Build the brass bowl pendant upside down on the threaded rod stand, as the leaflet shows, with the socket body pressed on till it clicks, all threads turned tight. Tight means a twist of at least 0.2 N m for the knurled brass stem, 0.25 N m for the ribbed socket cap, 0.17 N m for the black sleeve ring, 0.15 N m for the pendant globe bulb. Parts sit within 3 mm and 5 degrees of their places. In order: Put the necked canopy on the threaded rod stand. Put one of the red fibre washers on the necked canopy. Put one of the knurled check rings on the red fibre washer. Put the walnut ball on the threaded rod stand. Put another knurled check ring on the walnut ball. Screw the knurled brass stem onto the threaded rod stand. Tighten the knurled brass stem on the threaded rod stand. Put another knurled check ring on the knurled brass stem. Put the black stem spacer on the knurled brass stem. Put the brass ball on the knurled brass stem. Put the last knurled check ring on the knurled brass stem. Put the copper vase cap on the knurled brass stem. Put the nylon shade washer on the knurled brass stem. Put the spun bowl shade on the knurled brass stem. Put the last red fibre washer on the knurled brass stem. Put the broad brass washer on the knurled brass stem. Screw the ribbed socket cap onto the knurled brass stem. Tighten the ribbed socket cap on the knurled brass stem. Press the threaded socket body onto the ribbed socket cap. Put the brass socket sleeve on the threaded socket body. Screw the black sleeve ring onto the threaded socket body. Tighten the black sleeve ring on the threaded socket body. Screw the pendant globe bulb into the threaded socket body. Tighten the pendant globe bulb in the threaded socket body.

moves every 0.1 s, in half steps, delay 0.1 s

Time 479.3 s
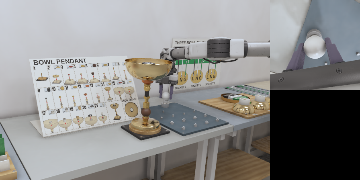C514 R545595602500600500595499468043e584521521

R486416460500480500500
R479412446500474500500
R476416438499474498500
R474418435499474498500
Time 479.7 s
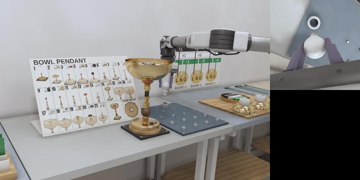C514 R542577594500600500598500481043e585511513

R474418435498474501500
R477416436498474501500e510464460
R477418436499474498500
R474420435499474498500
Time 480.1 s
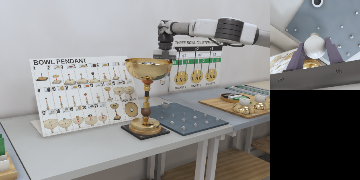C514 R537559580500600500600500501043e587502504

R474418435498474501500
R477416436498474501500
R474418435500474500500
R474420435500472500500
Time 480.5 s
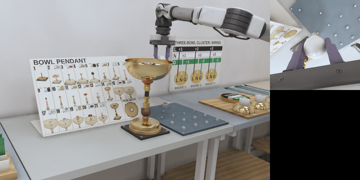C514 R532541566500600499598500520043e590494497

R474422433500472500500
R472432425499474498500
R468446416497474499500
R465468408498474501500
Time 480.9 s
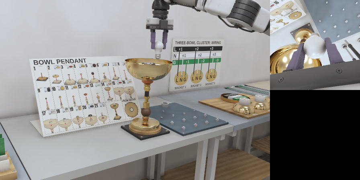C514 R525523549501600500591499542043e594485493

R464486402500474500500
R464498402500474500500
R466504408498476501500
R475516432498480501500
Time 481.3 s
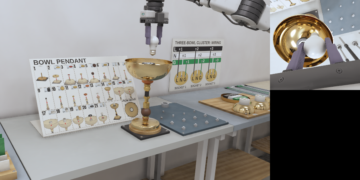C514 R518520528501600500581499559043e596486488

R483524457500486500500
R492518482
R497508495498498501500
hold
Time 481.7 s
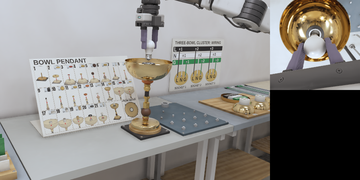C514 R515524520501600500575499566043e596487486

hold
hold
R501502502502500499500
R503506501
R502508499
